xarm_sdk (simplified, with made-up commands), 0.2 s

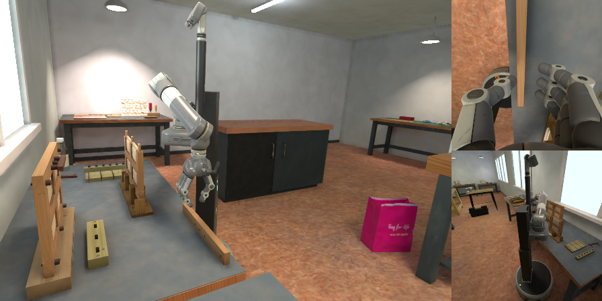R -131 640 136, 5 1 -100, 85 52 5, 37, tips 0 -31 176, 30 29 178, 0 29 178, -30 29 178. Base. Camera -308 1630 567, 6 -97 -22, -100 -7 5
arm.set_servo_cartesian([-131.3, 639.8, 136.2, 177.3, 0.7, 121.4])
arm.set_gripper_position(208)
arm.move_thumb(0.0, -31.3, 176.0)
arm.move_index(30.3, 29.0, 178.1)
arm.move_middle(0.0, 29.3, 177.9)
arm.move_ring(-30.3, 28.8, 178.1)
base.move(0.0, 0.0, 0.0)

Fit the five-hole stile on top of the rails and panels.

arm.set_servo_cartesian([-157.2, 666.7, 109.8, 177.4, 0.1, 121.4])
arm.set_gripper_position(210)
arm.move_thumb(0.0, -30.7, 175.9)
arm.move_index(30.3, 29.1, 178.0)
arm.move_middle(0.0, 29.4, 177.8)
arm.move_ring(-30.3, 29.1, 178.2)
